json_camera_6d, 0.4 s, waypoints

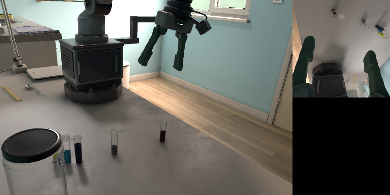R 40 -89 611, -27 90 34, -82 -3 -57, 100. Camera 371, 4 -92 -38
{"arm": {"position": [0.040, -0.089, 0.611], "rotation": [0.501, 0.438, -0.747, -0.821, -0.034, -0.571], "gripper": 0.100}}

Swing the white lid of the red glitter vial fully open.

{"done": true}
